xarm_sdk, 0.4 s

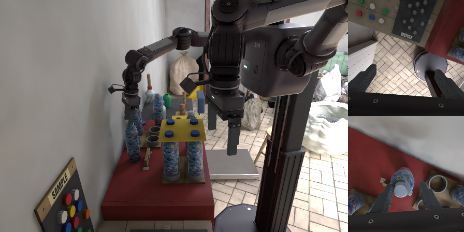R 677 -121 1125, 19 5 -98, 27 -96 0, 50. L 456 429 1308, 0 0 -100, 0 -100 0, 110. Base. Camera 665 882 1602, -18 -88 -43, -97 22 -4
right.set_servo_cartesian([677.5, -120.9, 1124.6, 179.9, -11.4, 15.5])
right.set_gripper_position(387)
left.set_servo_cartesian([455.5, 429.1, 1308.2, 179.9, 0.1, 0.0])
left.set_gripper_position(850)
base.move(0.0, 0.0, 0.0)

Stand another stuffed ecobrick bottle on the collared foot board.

right.set_servo_cartesian([678.1, -110.5, 1126.4, 180.0, -11.5, 15.5])
right.set_gripper_position(696)
left.set_servo_cartesian([455.4, 428.2, 1308.5, 179.9, 0.1, 0.0])
base.move(0.1, 0.0, 0.0)
